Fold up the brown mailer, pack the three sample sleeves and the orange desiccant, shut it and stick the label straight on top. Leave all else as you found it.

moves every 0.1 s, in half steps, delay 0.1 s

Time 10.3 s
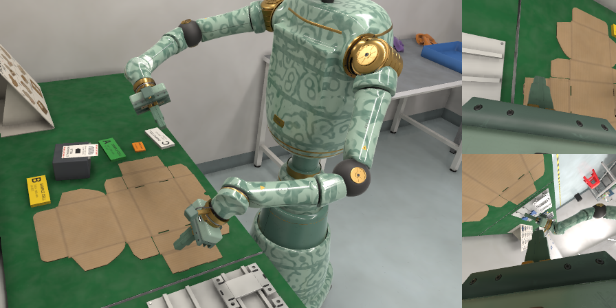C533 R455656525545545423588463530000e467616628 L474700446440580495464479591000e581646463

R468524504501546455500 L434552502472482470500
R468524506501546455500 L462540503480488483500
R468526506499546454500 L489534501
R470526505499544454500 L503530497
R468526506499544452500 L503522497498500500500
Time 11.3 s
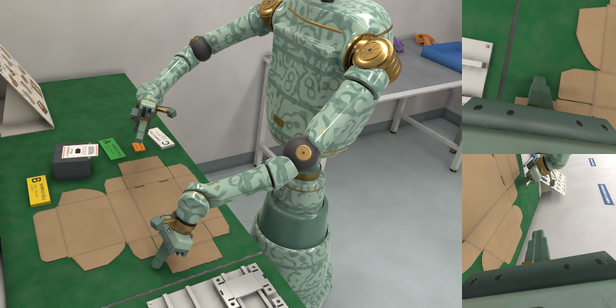C533 R436672529496523403521405476000e476633638 L463718447456586477454500589000e551642479

R463532509495544453500
R462532511495544453500
R462534511493544453500
R464536512493546455500
R466534512493546455500
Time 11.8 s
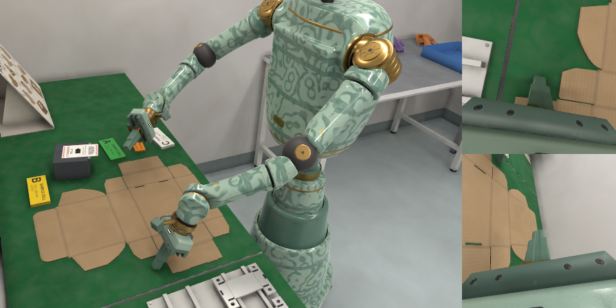C533 R425682533467526409467407485000e480639638 L463719447456586477454500589000e551642480

R466534514493546455500
R466536514493546455500
R465534516493546455500
R469534517494546457500
R472534520494546457500
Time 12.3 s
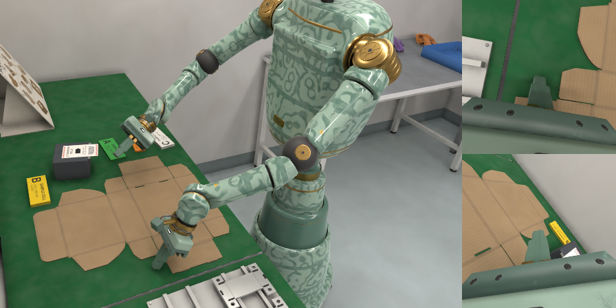C533 R415692537445540426430430515000e483644634 L463719447456586477454500589000e551642480

R474536520492546457500
R476534521494548457500
R480532524497548456500
R481530526495548455500
R485528527494548457500
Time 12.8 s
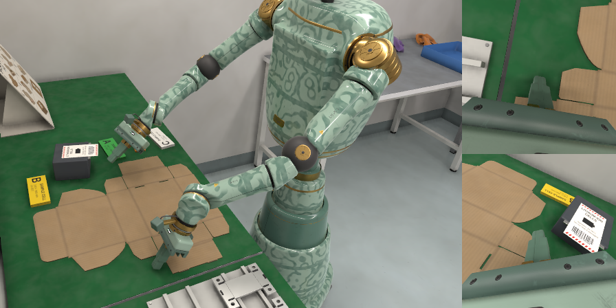C533 R408702543438561450423465553000e485646626 L463719447456587477454500589000e551642480

R491526529496548458500
R497524530499548456500
R502520532499546456500
R507520529498544458500
R506526518498528475500
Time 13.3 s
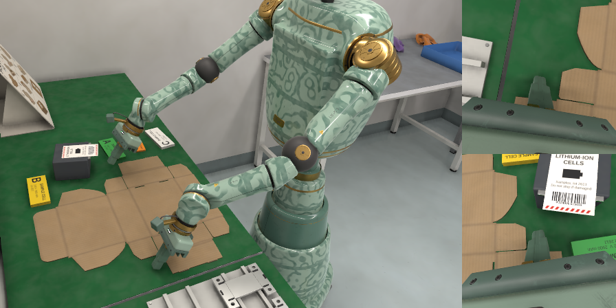C533 R407709552451583473447496585000e484645617 L463719447456587477454500589000e551642480

R502534507500508492500
R500530500
R500520500
R500514500
R500512500
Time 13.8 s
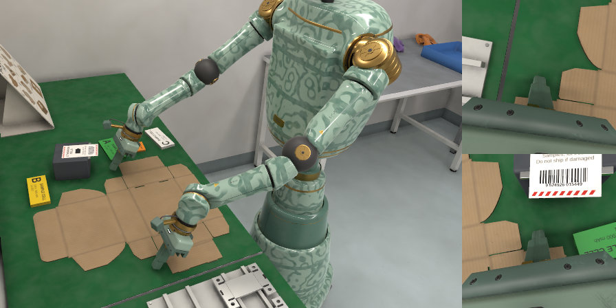C533 R408716553456587476454500589000e484644610 L463719447456587477454500589000e551642480

R500510500
R502508500
hold
hold
L498502500500498500500
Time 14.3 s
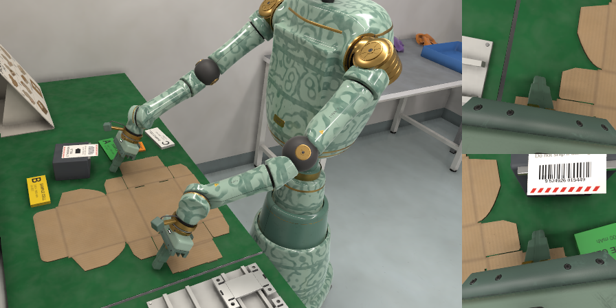C533 R408718553455586476453500589000e484644609 L463719447456586477454500589000e551642480

R503504503500498498500 L502504500
R520504511 L520504511500498500500
R538504520 L540506522
R551504527 L554506530
R552502530e521526565 L556506531
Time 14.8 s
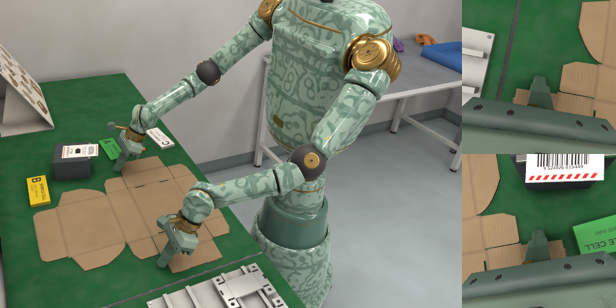C533 R412718555456587476453500588000e486647614 L468718449456586476453500588000e557646478

R550504529e518520558 L554506530
R547504526e520516552 L551506527
R547502526 L553506528502500499500
R546502524 L551506527
R529502515 L533508516e529504493
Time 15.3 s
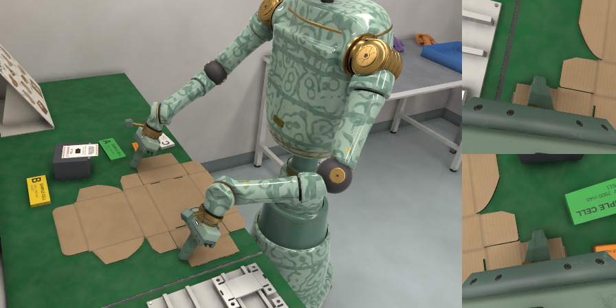C533 R423718562456586476453500588000e492652630 L480718456455586476452500588000e575654475

R511502507
L506506501
hold
R500498500 L504502501
R500478500 L504482501
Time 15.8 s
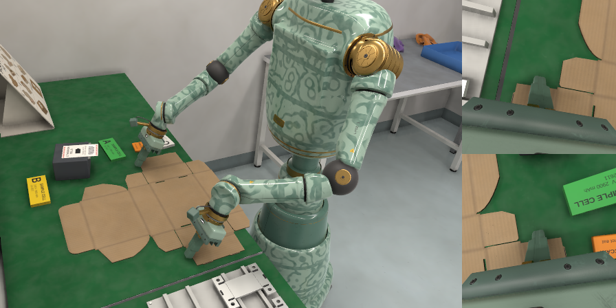C533 R427718563456587476453500588000e493653633 L484718458455586476452500588000e578654474

R502454500503498503540 L504458501497502497540
R523446514521490516500 L522444512475512492500
R550452529538480530500 L547446526452520484500
R570466542547478536500 L570460534443522482500
R579480548548480539500 L582478537441520481500
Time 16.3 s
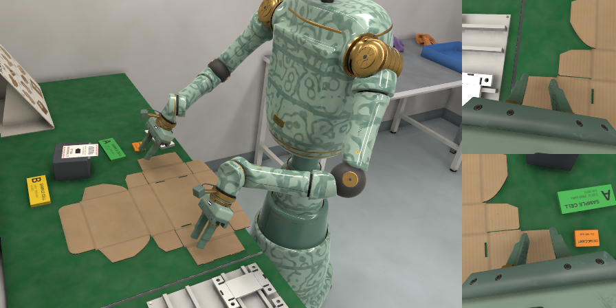C533 R434707568445583488446476580040e495653638 L491707461459582460463525590040e583655472

R582486551550480541500e544520531 L587486538438518483500e550522521
R584486552547482543500e546518532 L589488541438518485500e552518521
R588488551545480544500e551516533 L590488543437520486500e557516520
R592490552542478546500e550512537 L592490546438524491500e557510518
R595496550540474545500e546506538 L591496547440528493500e557504512
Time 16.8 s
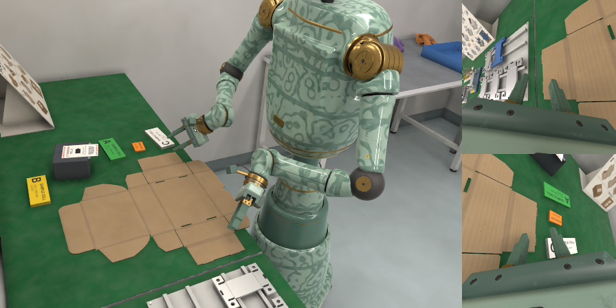C533 R458703582418557506452426548040e507658648 L515703472459555427486575565040e598660477

R595508548538470545500e542502537 L589504547440530493500e554500507
R593526542535464542500e534500529 L584522550446536495500e544496505
R592544529532460539500e529502517 L579542555450542496500e534496504
R586558501524452535500e520510493 L555560567457550500500
R576560467515448531500e512520468 L522564578466554504500
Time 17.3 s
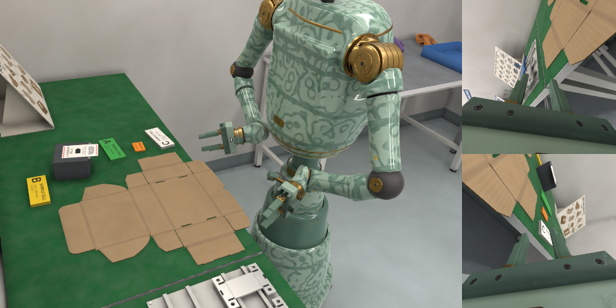C533 R483710592403521487478403507040e517659656 L537709487434518427505598520040e611659479

R548546430505450530500 L476550581473552510500
R525528409497456528500 L444532575480544514500
R509512438498474516500 L455516547490526508500
R501502478 L484504517498510501500
hold
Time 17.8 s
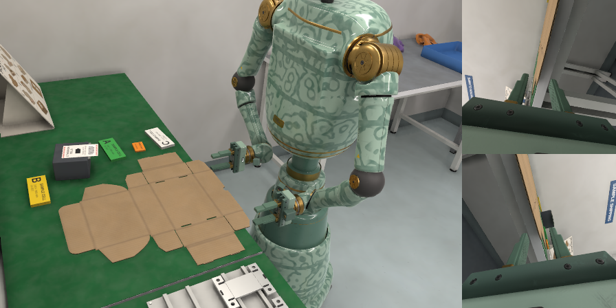C533 R492719576411500454500400500040e519665644 L531719504411500454500600499040e602665487

R500500500
R496500499 L497500497
R480500489 L480500489
R462500480 L462500480
R454500476500498500500 L452500476
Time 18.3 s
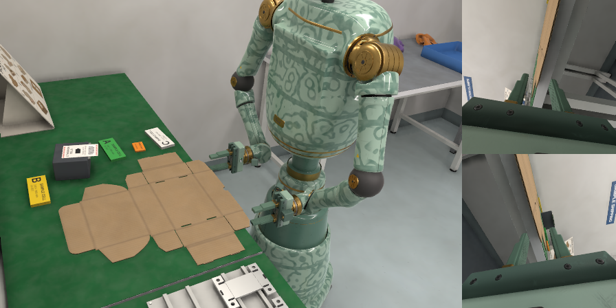C533 R490718574411500454500400500040e518664643 L528718503411500454500600500040e601664486

R456500477500498500460 L454500476500500500460e467496492
R474500487 L472500487
L491498496
hold
hold
